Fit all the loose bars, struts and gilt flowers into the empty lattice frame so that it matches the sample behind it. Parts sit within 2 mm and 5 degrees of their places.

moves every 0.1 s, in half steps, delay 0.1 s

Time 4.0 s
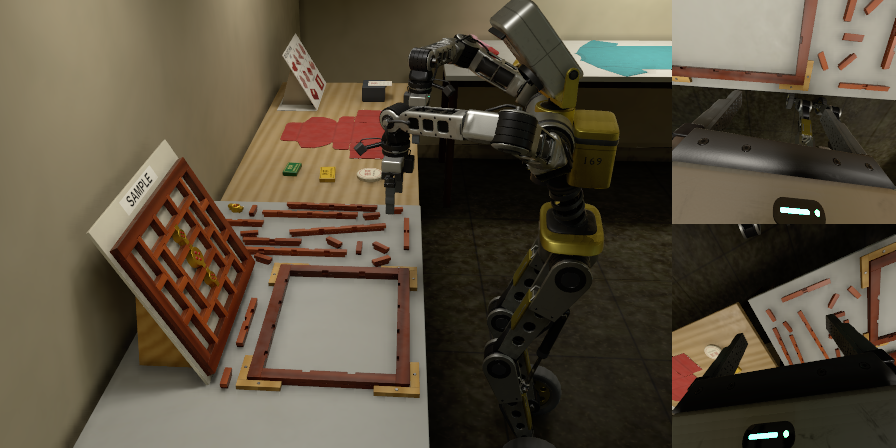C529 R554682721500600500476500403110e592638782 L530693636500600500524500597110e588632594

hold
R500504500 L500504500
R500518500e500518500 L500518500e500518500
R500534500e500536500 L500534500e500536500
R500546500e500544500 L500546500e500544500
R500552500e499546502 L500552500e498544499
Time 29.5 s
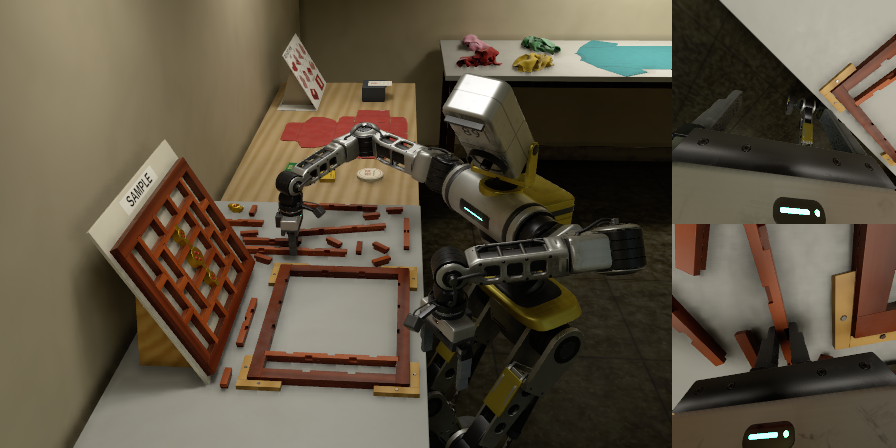C529 R462753681500600500491500400016e516688728 L544715506500600500458500591110e616653509

R527462488
R546476477
R561490466
R572498452
R578500439
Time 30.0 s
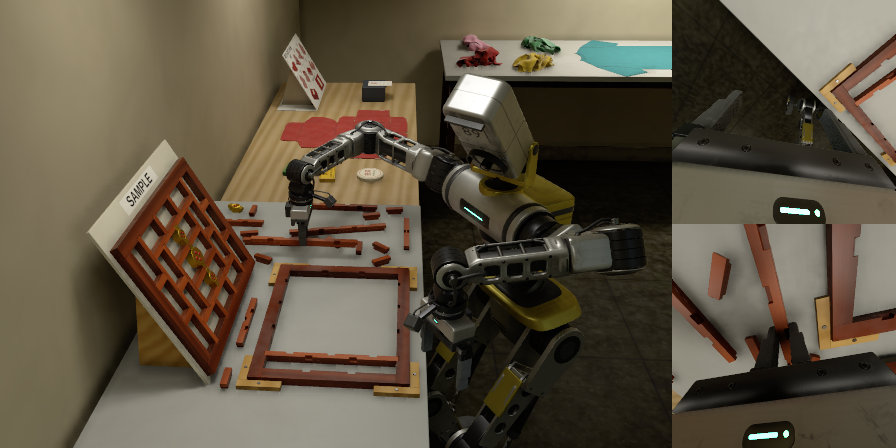C529 R472745676500600500491500400016e519687731 L544715506500600500458500591110e616653509

R575500429498498499500e485486486
R566500422
R554500413
R545500409
R532500413
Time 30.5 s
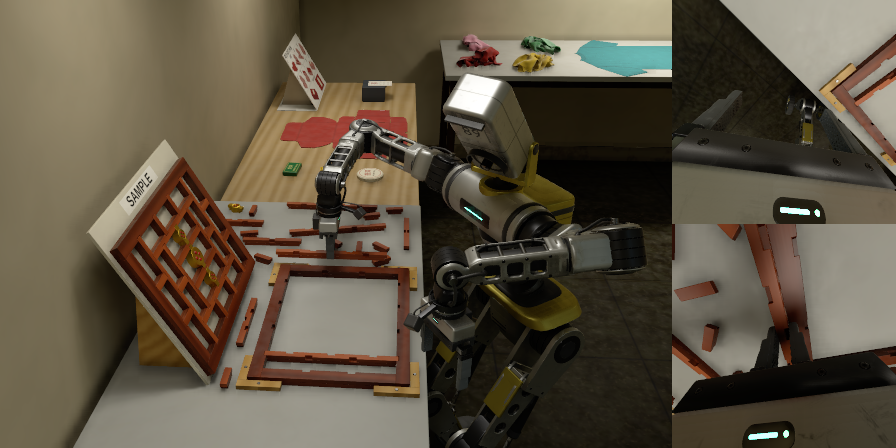C529 R491745656500600500492500400016e513684725 L544715506500600500458500591110e616653509

R520500425
R511500440
R506500459e479490461
R504504475e488492476
R501508486e494494488
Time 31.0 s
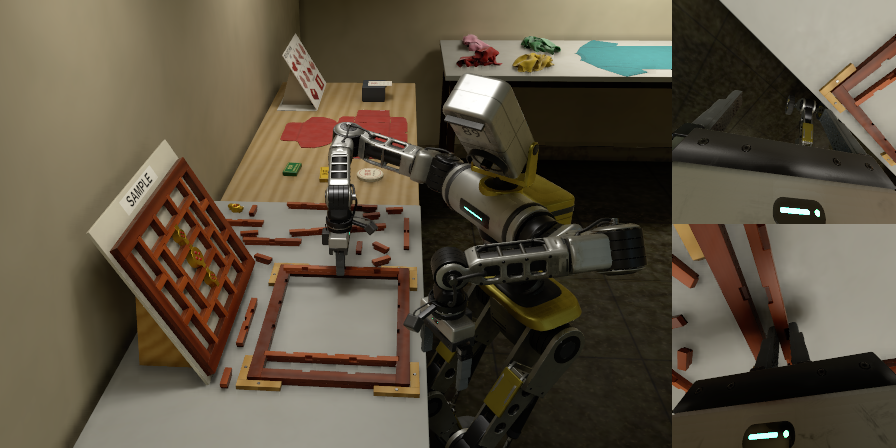C529 R496745638500600500492500400016e502680709 L544715506500600500458500591110e616653509

R499508494e496502495
R498504499e498506499
R500504500e500500503
hold
R500500500
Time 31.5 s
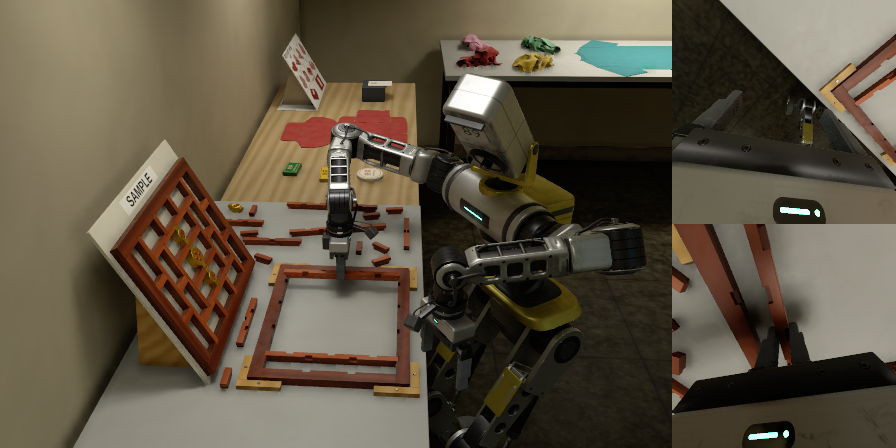C529 R496747636500600500492500400016e501680707 L544715506500600500458500591110e616653509

hold
hold
R500510500
R500520500
R500522500
R500518500
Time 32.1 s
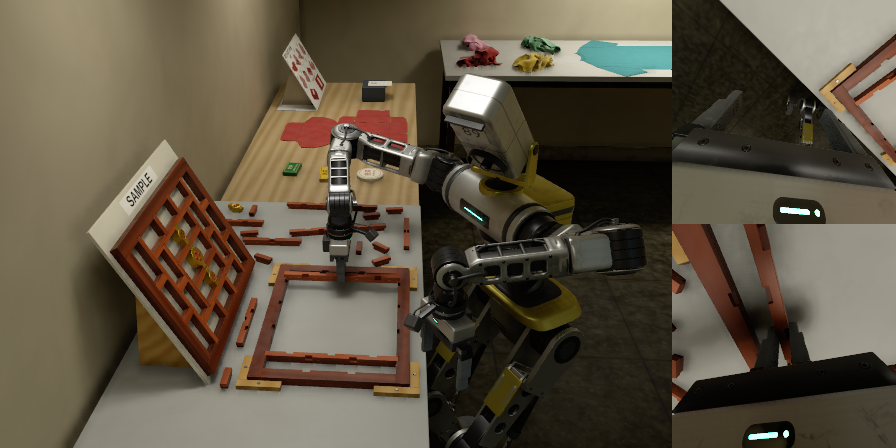C529 R496749636500600500492500400016e501681707 L544715506500600500458500591110e616653509

R502518501
R500518500
R500516500
R500514500
R500508500
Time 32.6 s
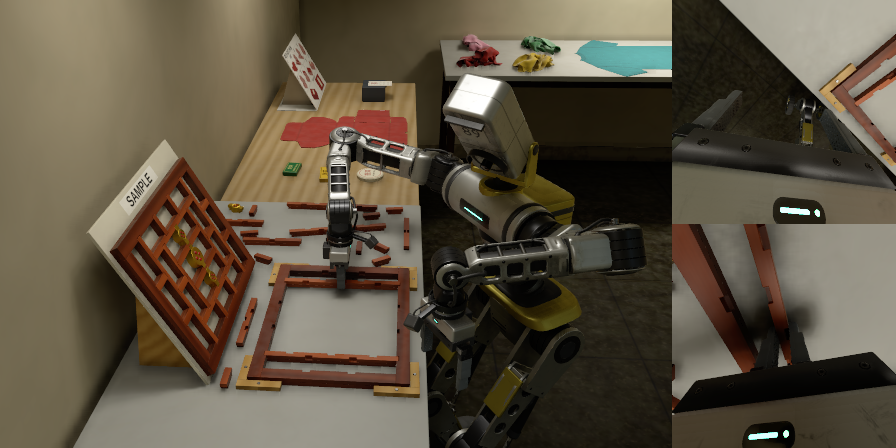C529 R496754636500600500492500400016e500683707 L544715506500600500458500591110e616653509

hold
R500504500
hold
R500504500499500502514
hold
R500504500500500500500
hold
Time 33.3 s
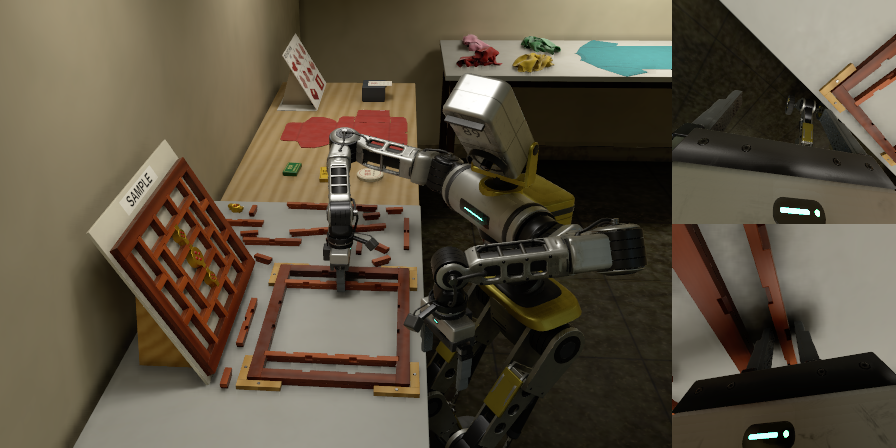C529 R496755636500600499492499400030e500684707 L544715506500600500458500591110e616653509

hold
hold
R500476500
R500454503
R499452514
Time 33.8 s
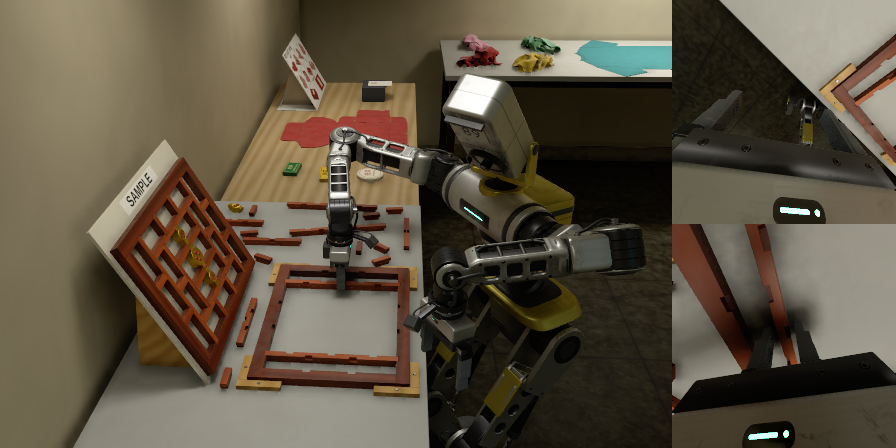C529 R496752636500600499492499400030e500683707 L544715506500600500458500591110e616653509

R498464529500498500500
R498478554500496500500
R497490576500494500500
R498496594500492500500
R496500606501492498503
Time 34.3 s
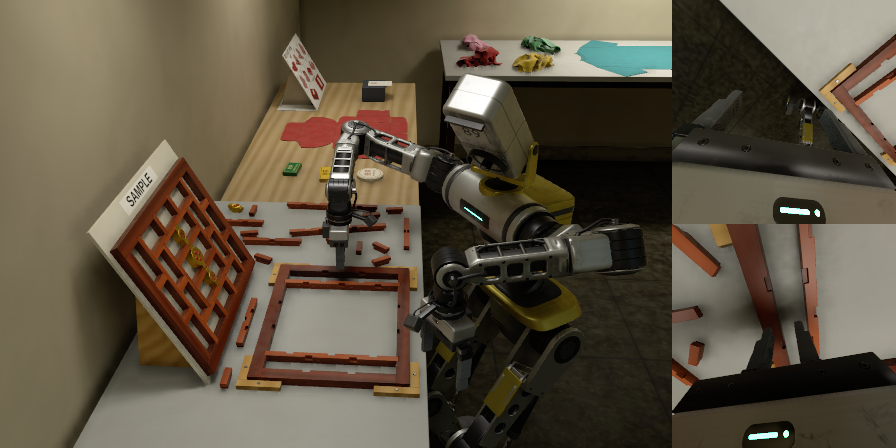C529 R496745650500600499495499400030e508682719 L544715506500600500458500591110e616653509

R496500610501492498500
R496500610502492501500
R497500612502492501500
R497500612503492500500
R496502610503492500500e587540534
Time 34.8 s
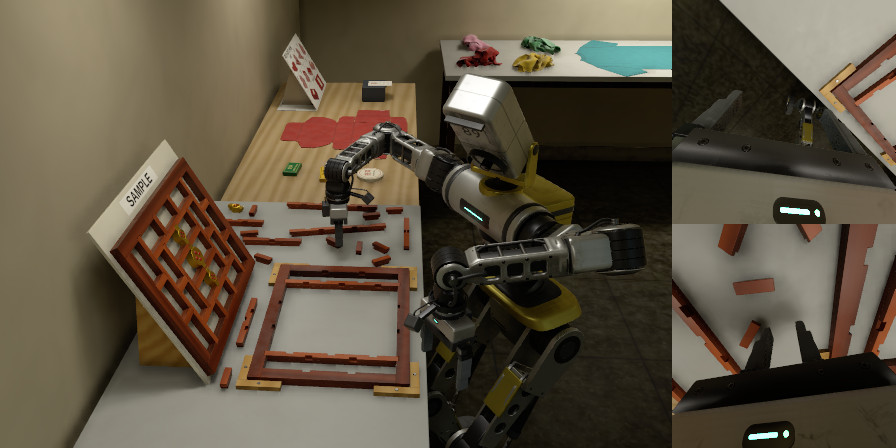C529 R495744681500600499503499400033e532692740 L544715506500600500458500591110e616653509

R494502609503492500500
R497500599500494500500
R497500586503494500500
R497502566503496500500
R497504546
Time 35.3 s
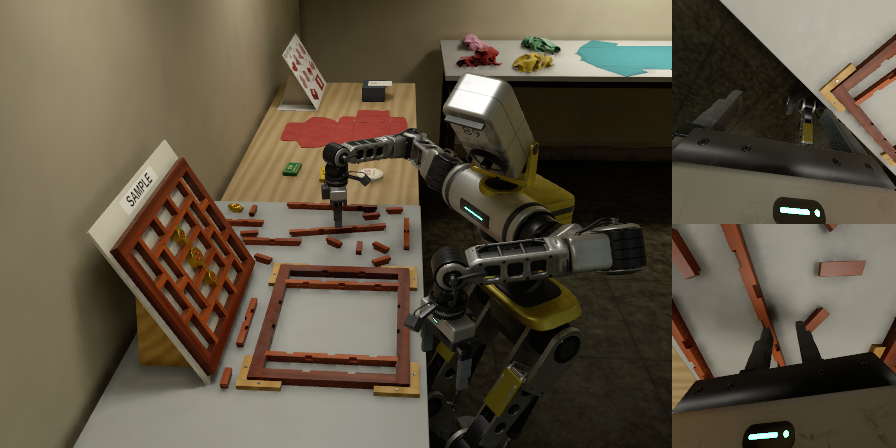C529 R494745707500600500510500400033e552700747 L544715506500600500458500591110e616653509

R498508529502498501500
R498510516
R498510506
R499508502
hold
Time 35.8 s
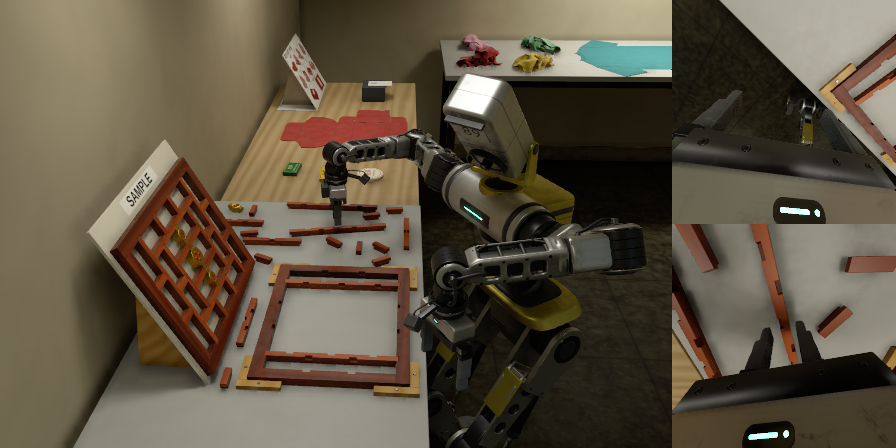C529 R494747713500600500511500401033e556701747 L544715506500600500458500591110e616653509

hold
hold
R501518498
R501534498e503506500
R500536500
R499528502
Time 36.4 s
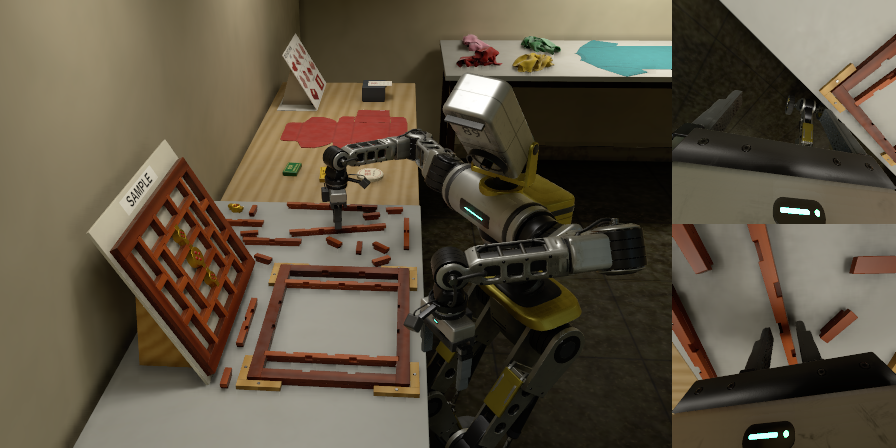C529 R494751712500600500511500401033e557702747 L544715506500600500458500591110e616653509

R500516500
R500506500
hold
R500500500500500500467
hold
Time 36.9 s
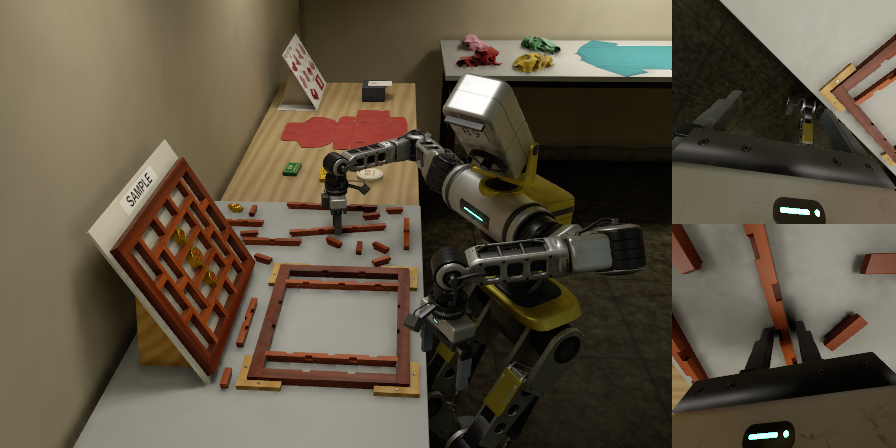C529 R494755713500600500511500401033e557702747 L544715506500600500458500591110e616653509

hold
hold
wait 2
R500476500
R501454498
R504454485500496500500
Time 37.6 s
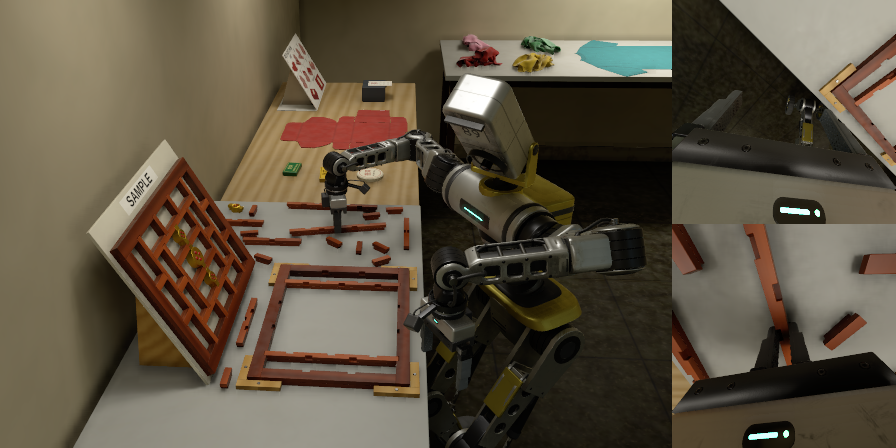C529 R494753713500600500511500401015e557702747 L544715506500600500458500591110e616653509

R505462471500490500500
R508476451498482499500e475498496
R514490430498476499500e465494493
R517498412500470500500e453482492
R520500402500466500500e441474488
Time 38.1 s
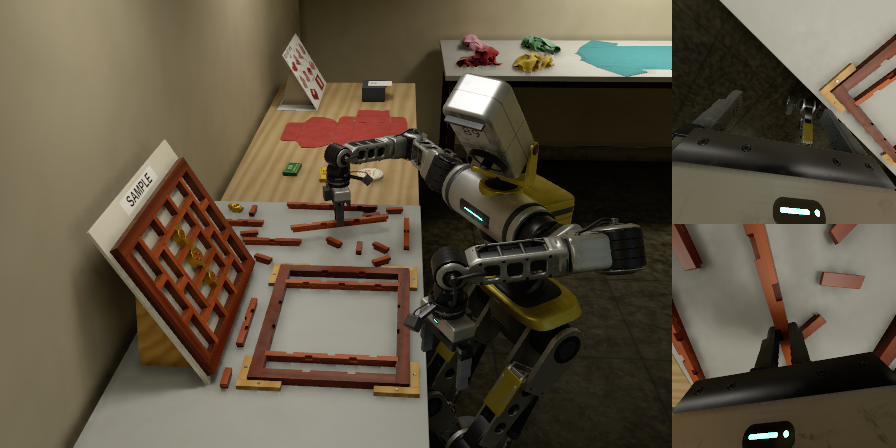C529 R496745702500600500523500403015e552700747 L544715506500600500458500591110e616653509

R521500397498466499500e430472479
R521500397498466499500
R519500396500466500500
R519500396500466500500
R519500396498464499500
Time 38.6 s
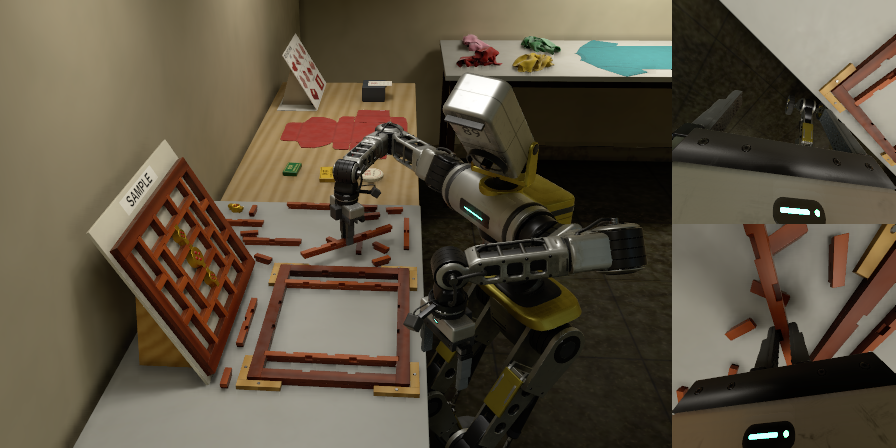C529 R501745674500600501553501415015e531691740 L544715506500600500458500591110e616653509

R519500396498464499500
R519500396497466500500e416462412
R519498396497466500500e425460404
R519498396498466499500e433466397
R517500397498466499500
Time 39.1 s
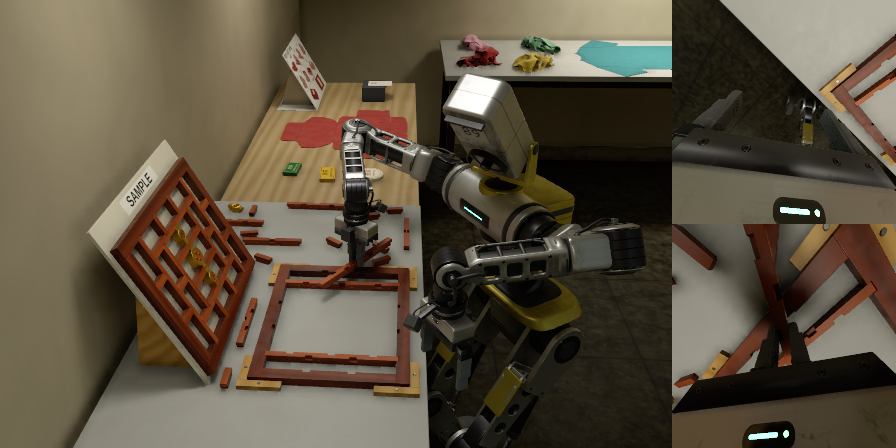C529 R507745646500600501578500438015e507681717 L544715506500600500458500591110e616653509

R518500395497464500500
R519498396497464500500
R519498396497466500500
R518500398500466500500e483494388
R517500407500468500500e493494398
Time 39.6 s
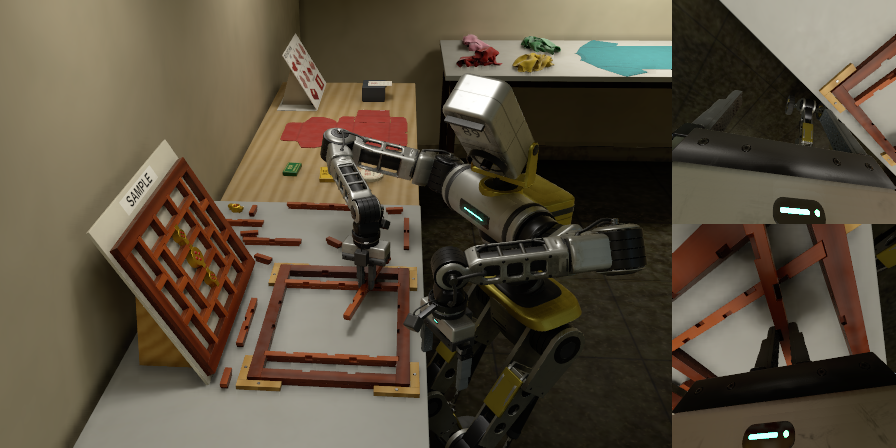C529 R513745617500600500594500467015e495677686 L544715506500600500458500591110e616653509

R516500421497474500500e500500419
R511498440497480500500e502502441
R506498459499486502500
R504504475500492500500
R503508487500496500500
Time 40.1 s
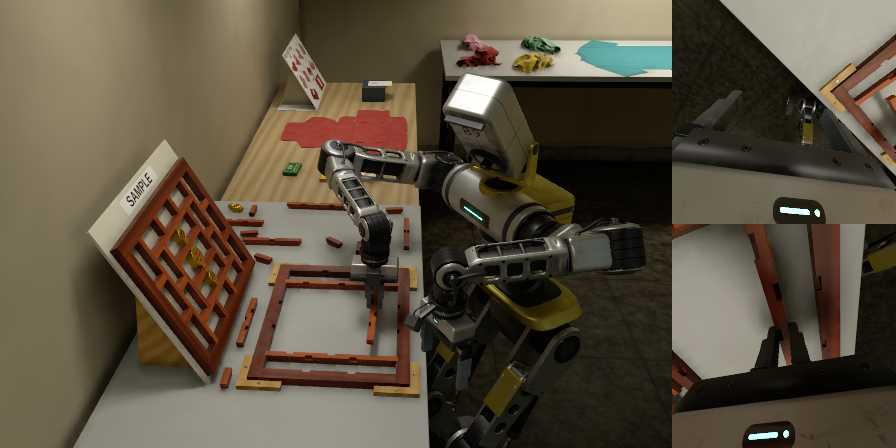C529 R516745598500600500599500489015e494676665 L544715506500600500458500591110e616653509

R499508494
R498506499
R500504500
hold
hold
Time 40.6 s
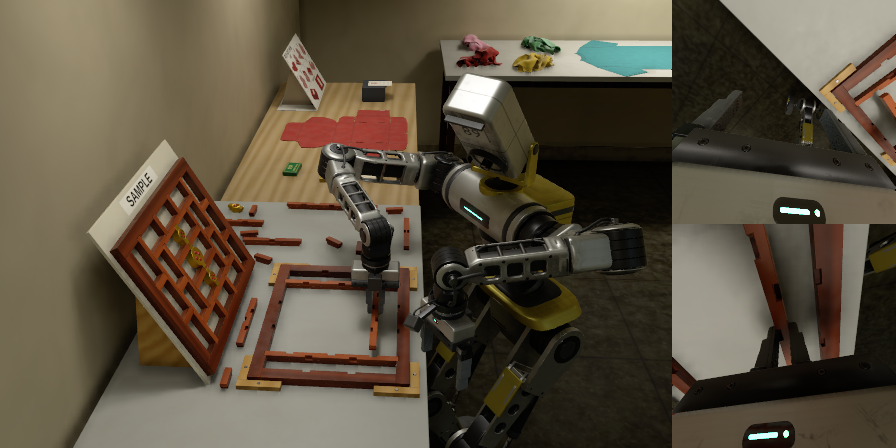C529 R517746596500600500600500491015e494678663 L544715506500600500458500591110e616653509

R500500500
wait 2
R500510500
R500520500
R502522501
R502518501
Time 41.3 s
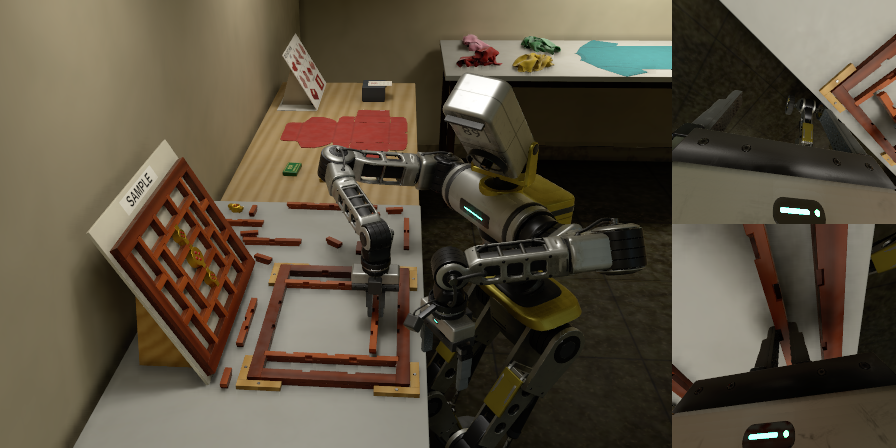C529 R517749596500600500600500491015e494679663 L544715506500600500458500591110e616653509

R500518500
R500518500
R500518500
R500514500
R500508500
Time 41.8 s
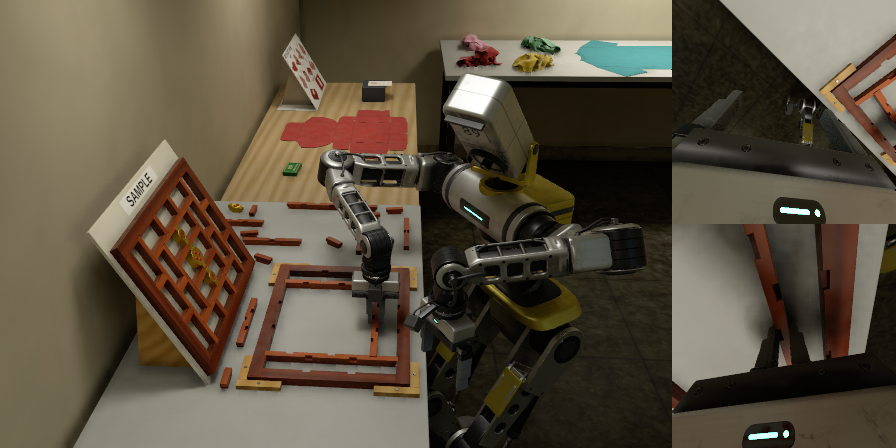C529 R517754596500600500600500491015e494682662 L544715506500600500458500591110e616653509

R500504500500498500500
hold
hold
R500504500500498500514
hold
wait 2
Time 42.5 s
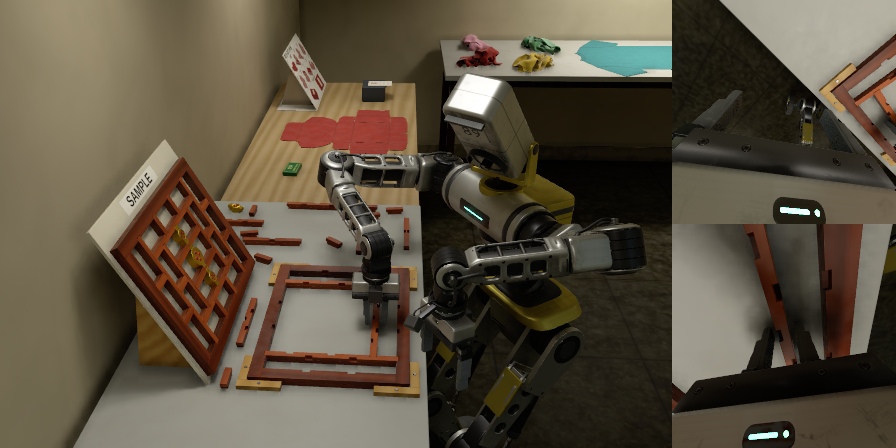C529 R517755596500600500600500491029e494682662 L544715506500600500458500591110e616653509

hold
hold
R500476500
R499454502500502500500
R498454509500510500500
R497464520500518500500
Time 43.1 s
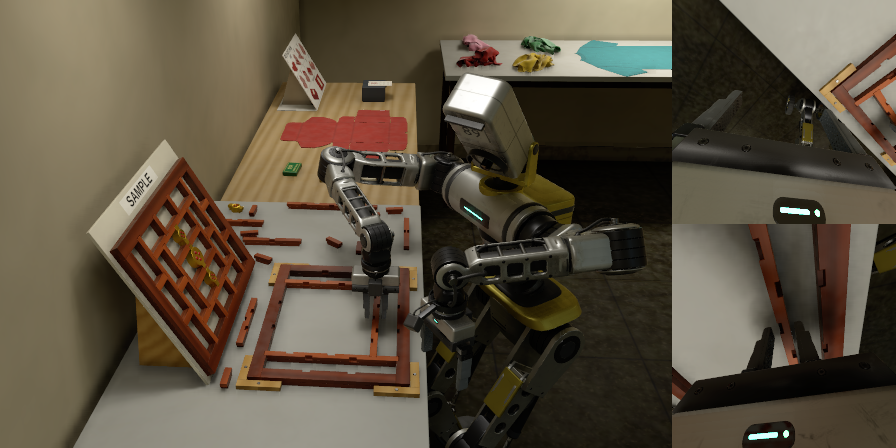C529 R517749597500600500600500490029e494680663 L544715506500600500458500591110e616653509

R495478536500530500500
R491490551500544500500e500484553
R488498561500554500500e501486564
R487500569501560498503e503492571
R487500573501564498500
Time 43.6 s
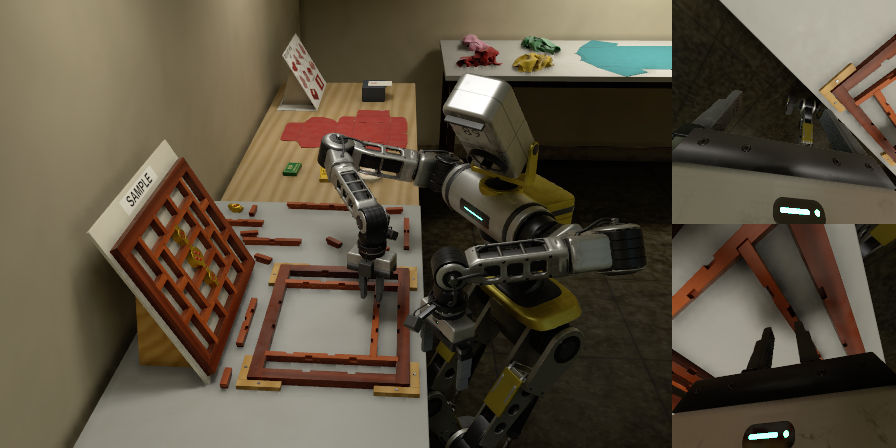C529 R514745609499600500588500453032e494675675 L544715506500600500458500591110e616653509

R487500573500564500500
R488500571500564500500
R489500573501564498500
R487500573503564500500
R487500573502564501500e531506577
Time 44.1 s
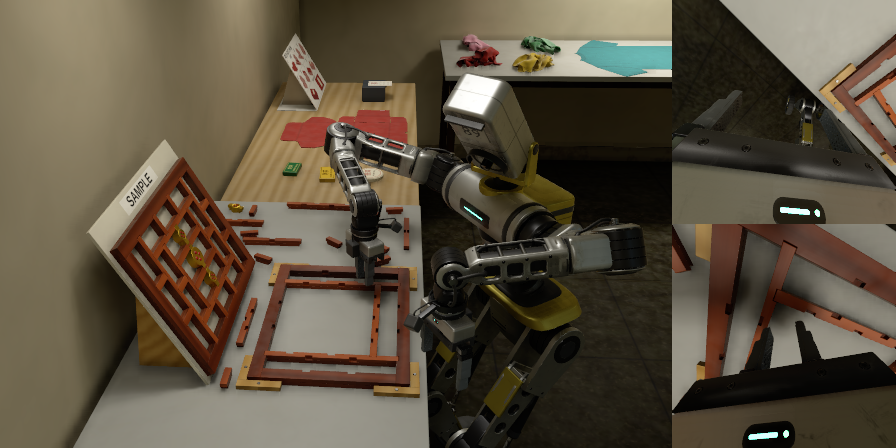C529 R511745630500600500545500411032e498676697 L544715506500600500458500591110e616653509

R487500573500564500500e538508578
R487500573500564500500e544512577
R488502571501564498500
R488500571501564498500
R487500573502562501500
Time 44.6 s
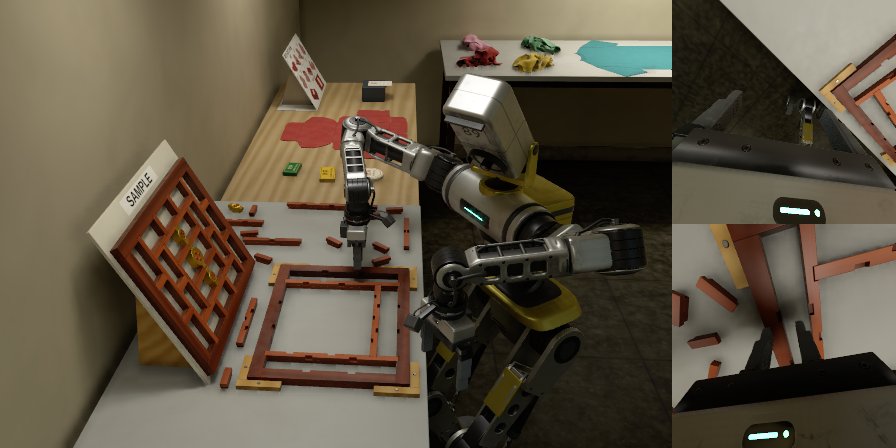C529 R507745650500600500484500401032e509680719 L544715506500600500458500591110e616653509

R487500573502562501500
R487500573501564498500
R487500573500564500500
R488500571502564501500
R488500571503564500500
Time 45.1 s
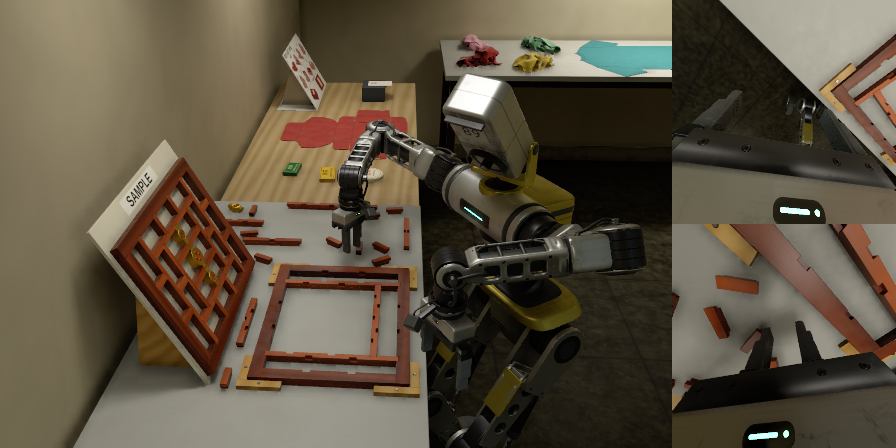C529 R504745670500600499430499428032e527689737 L544715506500600500458500591110e616653509

R487500573501562498500
R487500573500562500500
R487500573502564501500e560532521
R487500573502564501500e555532514
R487500573500564500500e549530508
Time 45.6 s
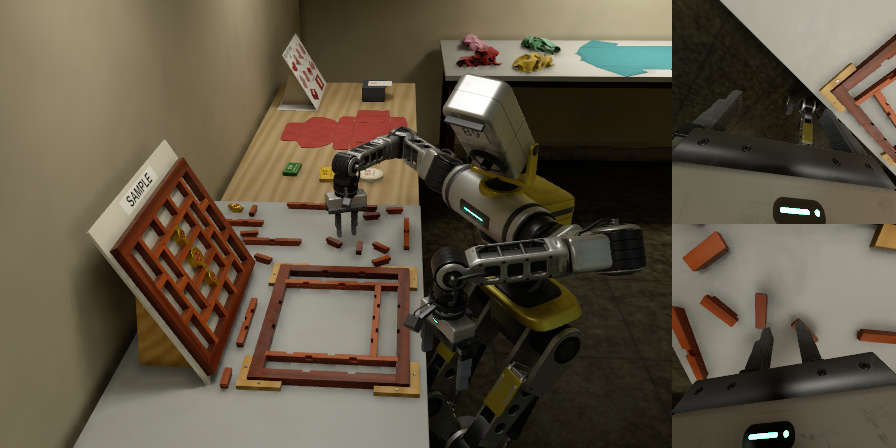C529 R500745690500600500402500482032e544698745 L544715506500600500458500591110e616653509

R488500571501564498500e542522507
R488502571503562500500e536518505
R487502573502562501500
R485498572500564500500e529496505
R487500573500564500500
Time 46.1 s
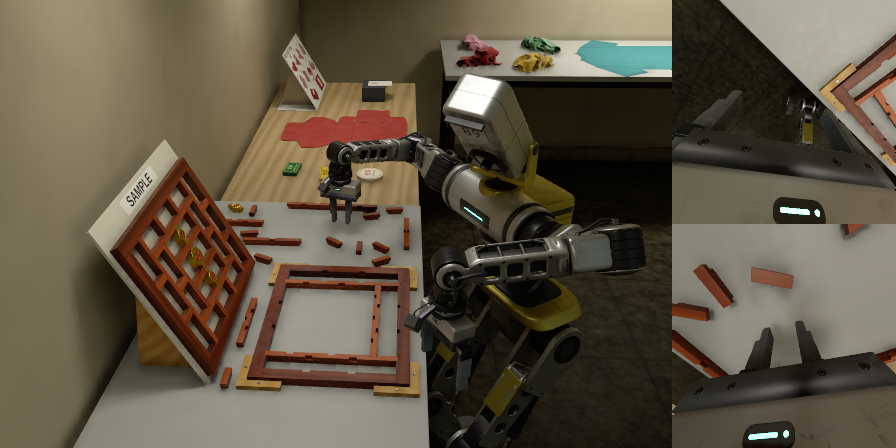C529 R496745710500600499409500542032e556704747 L544715506500600500458500591110e616653509

R488500571502562501500
R488500571503562500500e519486505
R487500573503564500500e510486503
R487500573500564500500e507498501
R487500573500564500500e503502500
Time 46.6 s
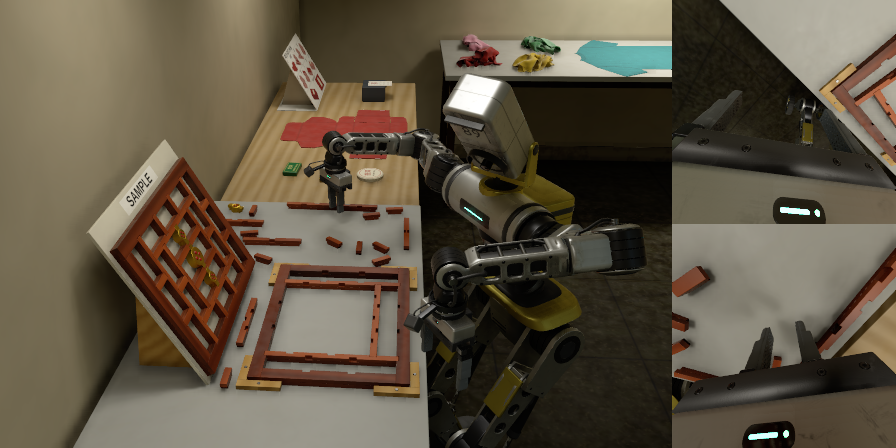C529 R493745730500600500450500587032e561702748 L544715506500600500458500591110e616653509

R488500571502562501500e500500500
R488500564502556501500e497498500
R490500555502548501500e493500499
R491502541502536501500
R494504528500526500500
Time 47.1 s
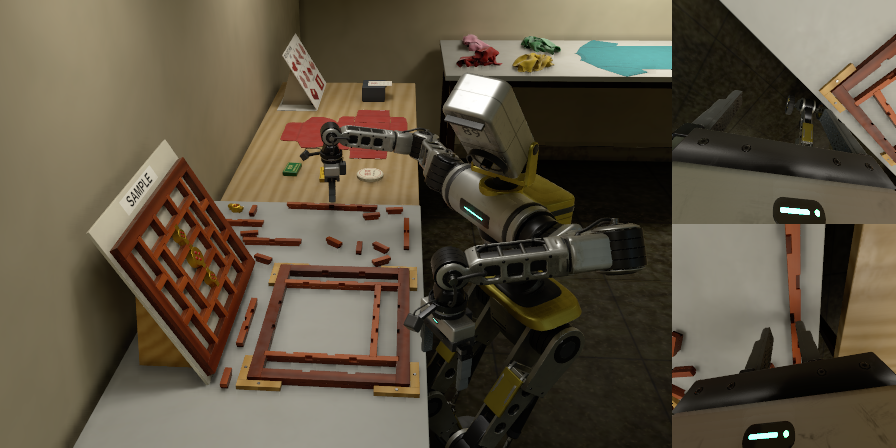C529 R490745748500600500501500600032e561702748 L544715506500600500458500591110e616653509

R497508518501516498500
R498510509501508498500
R499510504
R500508503
hold
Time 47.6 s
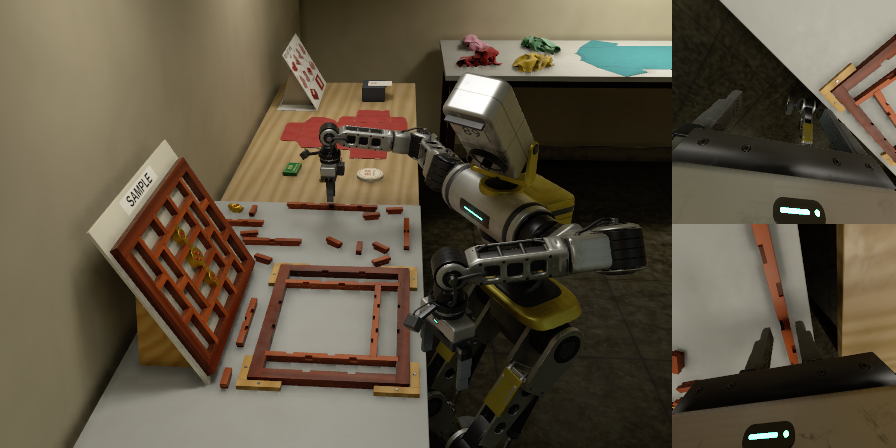C529 R489747751501600500512500599032e560701748 L544715506500600500458500591110e616653509

hold
hold
R500518500
R500534500
R500536500
R500528500e503506500
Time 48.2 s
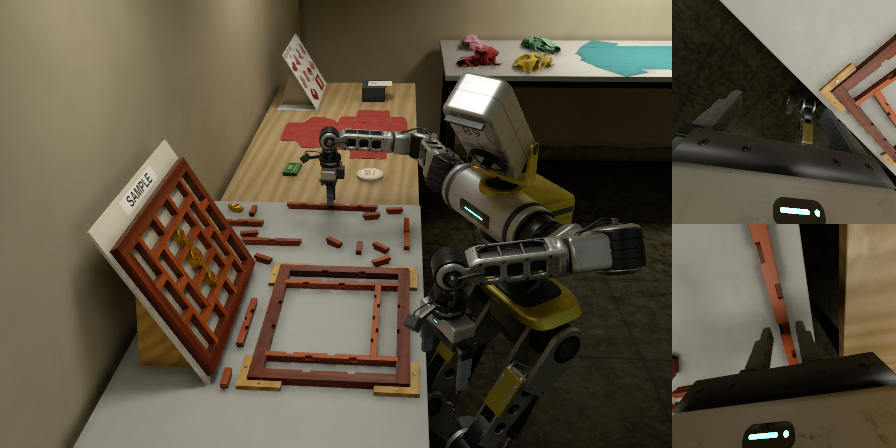C529 R489751751500600500511500599032e561701748 L544715506500600500458500591110e616653509

R501516498e501512498
R500506500e503504500
hold
R500500500500500500468
hold
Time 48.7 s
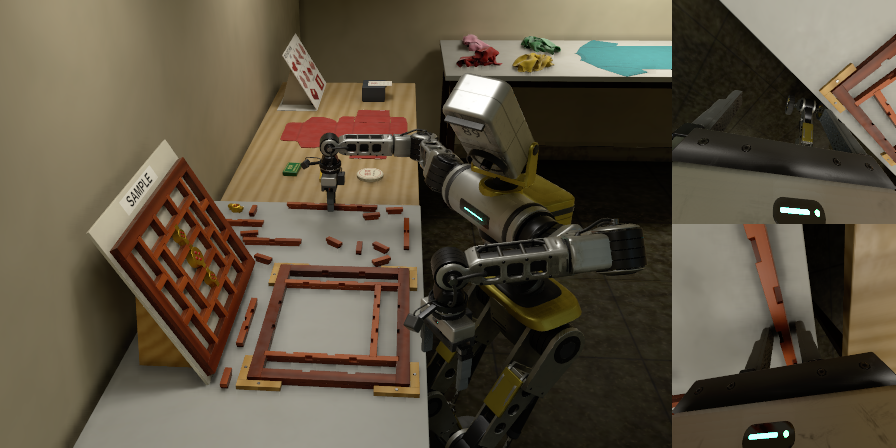C529 R489755751500600500511500599032e561702748 L544715506500600500458500591110e616653509

hold
hold
hold
hold
R500476500
R500454497
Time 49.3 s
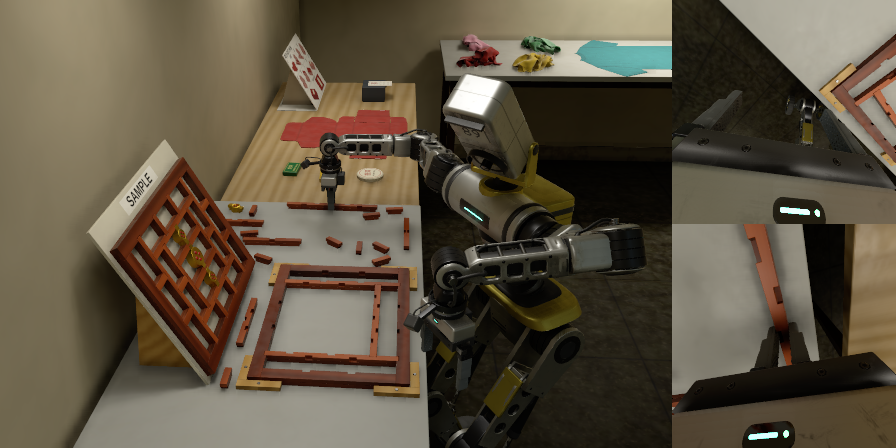C529 R489755751500600500511500599016e561702748 L544715506500600500458500591110e616653509

R498452486500496500500
R496462472500492500500
R494478450500486500500e488502499
R491492430500478500500e484504498
R487498412500472500500
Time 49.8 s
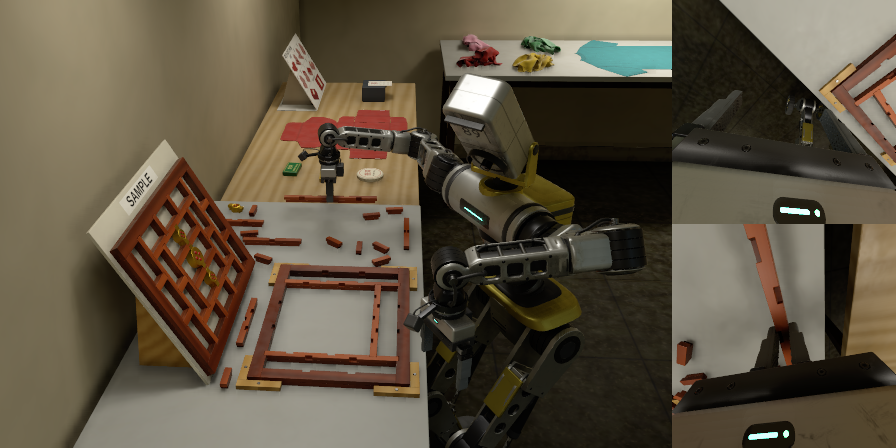C529 R488745743500600500503500600016e560701748 L544715506500600500458500591110e616653509

R486500401500470500500
R488500397498470499500
R488500397498470499500
R487500396500468500500
R487500396500468500500
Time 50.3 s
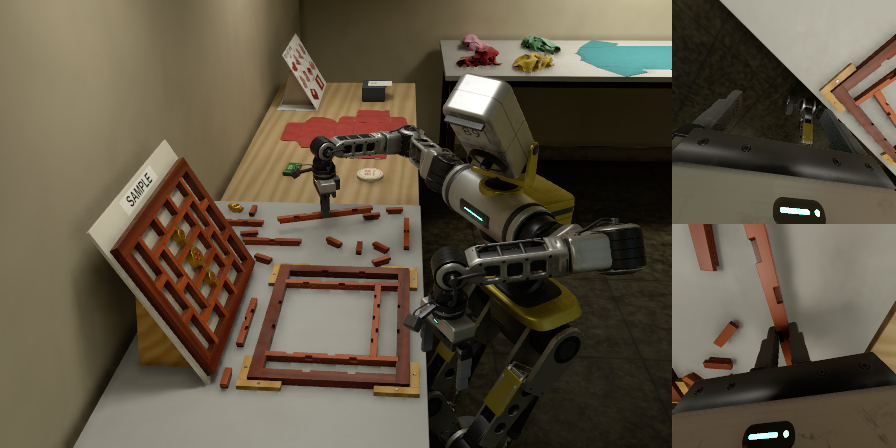C529 R484745716500600501474499597016e551698747 L544715506500600500458500591110e616653509

R485498398497468500500
R487498399498468499500
R488500397500470500500
R487500396500470500500
R485500398499468502500e427474451
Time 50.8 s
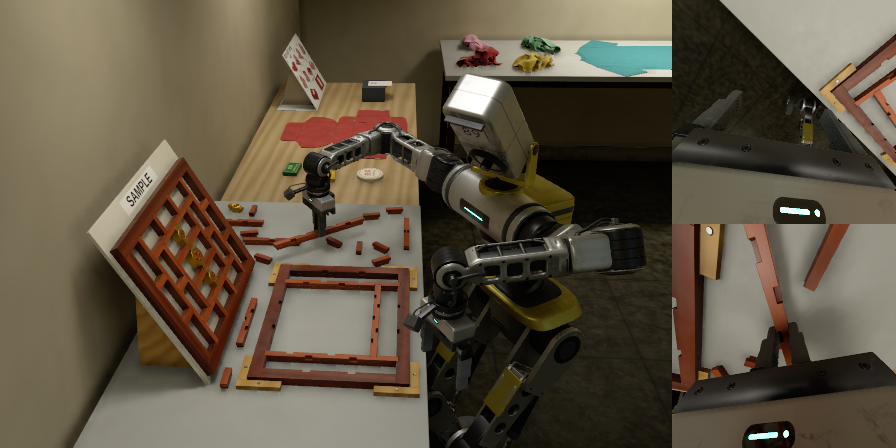C529 R481745687500600501447499585016e532692740 L544715506500600500458500591110e616653509

R485500398499468502500e428470447
R485498398498468499500e430470441
R485498398498470499500
R485498398499470502500
R488500397499468502500
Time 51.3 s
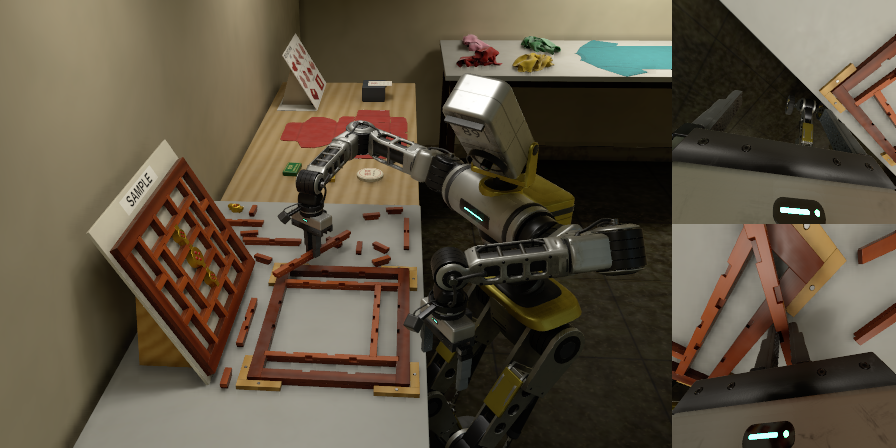C529 R477745659500600501424500565016e512685724 L544715506500600500458500591110e616653509

R488500397500468500500
R485498398500470500500
R485500398499470502500
R485500398499468502500e467492406
R488500397500468500500e473494404
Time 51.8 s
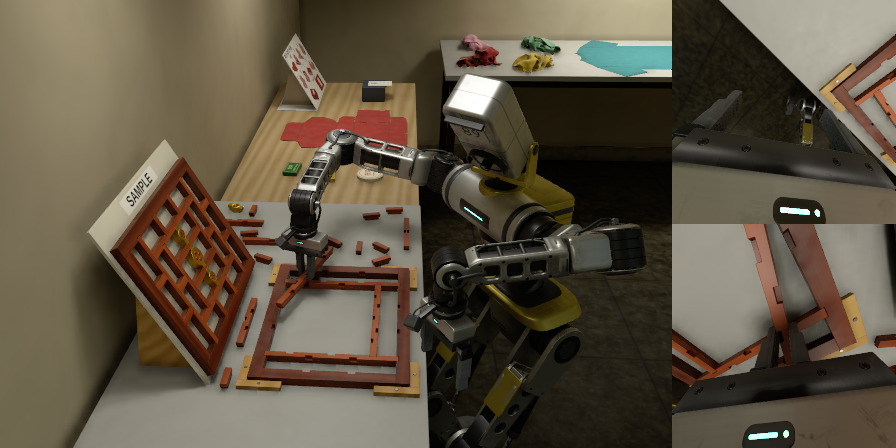C529 R473745630500600501408499539016e498682700 L544715506500600500458500591110e616653509

R487498399500470500500e481500404
R487500409499472502500e489500413
R490500421499476502500e495504425
R492498441499482502500e498506443
R493500460499488502500e501502460
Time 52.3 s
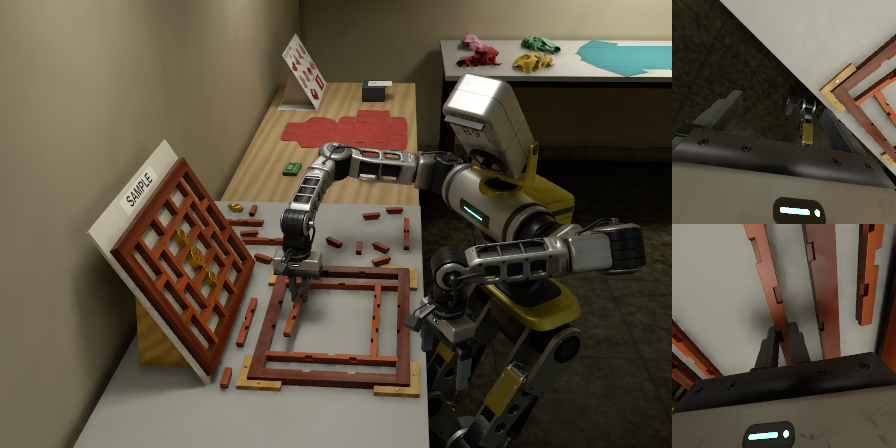C529 R470745605499600501401499514016e493682675 L544715506500600500458500591110e616653509

R496504476498492499500
R497508488500496500500
R499508494
R500506497
R500504500
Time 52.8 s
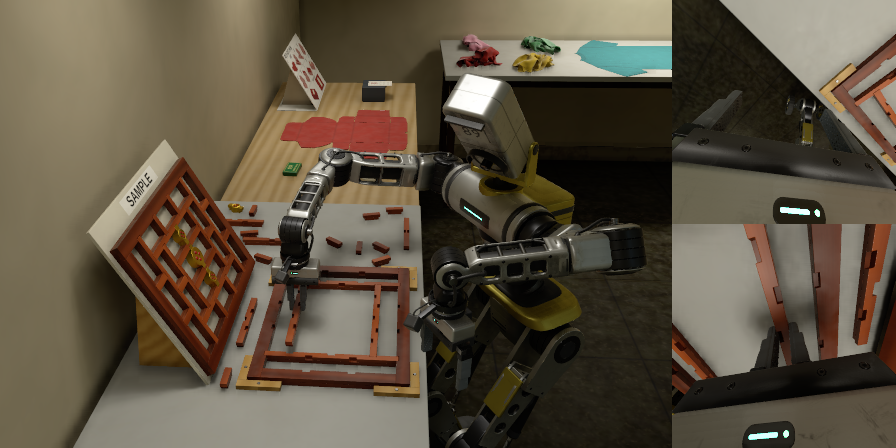C529 R470746600499600501400499509016e493683668 L544715506500600500458500591110e616653509

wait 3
R500500500
hold
hold
R502510501
R502518501
R500520500
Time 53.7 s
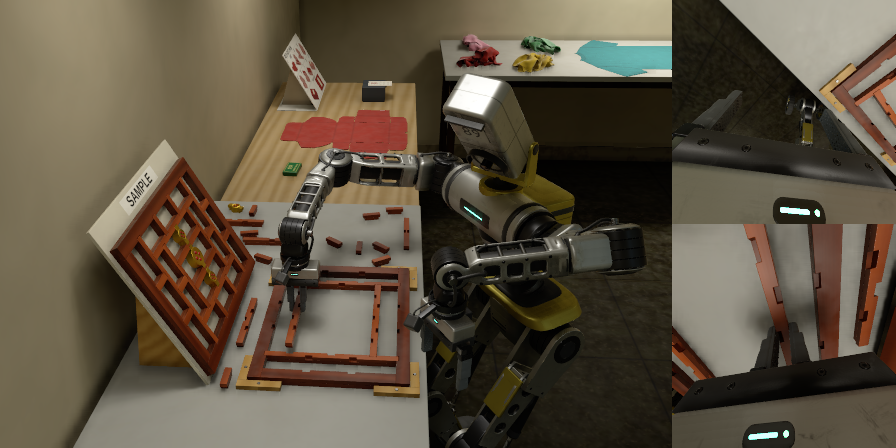C529 R470747600499600501400499509016e493683668 L544715506500600500458500591110e616653509

R500520500
R500520500
R500518500
R500516500
R500514500
